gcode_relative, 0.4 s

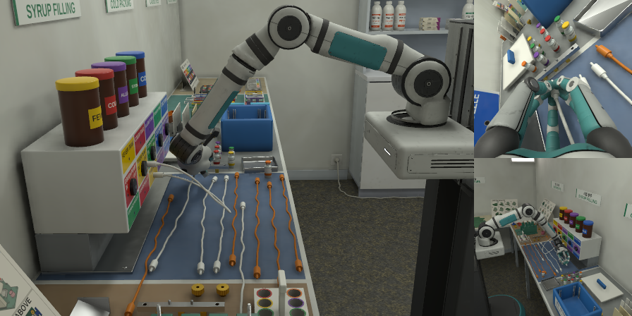R 647 -232 865, -5 -87 -49, 11 48 -87, 9, tips 0 -9 145, 11 -4 146, 9 11 145, -8 11 146, -10 -3 146. Base. Camera 496 1192 1375, 2 -94 -33, -100 -2 -2

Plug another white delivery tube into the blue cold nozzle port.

G91 G1 X-0.1 Y0.6 Z11.9 A10.3 B4.9 C9.5 S18.4
